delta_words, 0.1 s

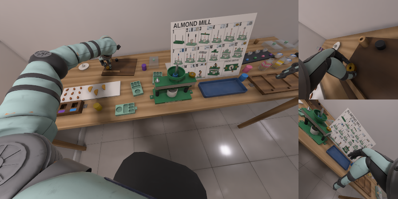R 381 227 168, 0 100 0, -11 0 99, 81, tips 13 -10 103, 20 88 104, 5 89 105. L -319 446 574, 0 100 0, 93 0 -37, 13, tips 13 -20 104, 13 -56 105, 5 -37 58. Base. Head 17 46. Camera 469, -5 84 55, 100 6 0

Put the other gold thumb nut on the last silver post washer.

Rt500500500i500500500m500500500 L left 1 up 3 near 1 close 13t501486496i501513496m500500497 B500500500
